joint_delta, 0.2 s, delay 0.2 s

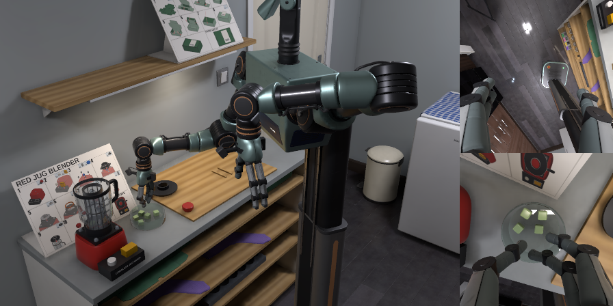R joints 10 18 83 18 -92 126, 478 -355 92, 3 0 -100, -62 -79 -2, 15, tips 0 -23 146, 12 23 146, -12 -6 136. L joints 13 121 139 -59 77 -48, 314 326 506, 0 0 -100, 0 -100 0, 126, tips 0 75 145, 12 -74 147, -12 -74 147. Torso joints 942. Base. Camera 712 1313 1158, -30 -84 -46, -94 34 -2

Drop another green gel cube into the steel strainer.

R511492451489516521501t500500500i500499499m500500500 B500500500
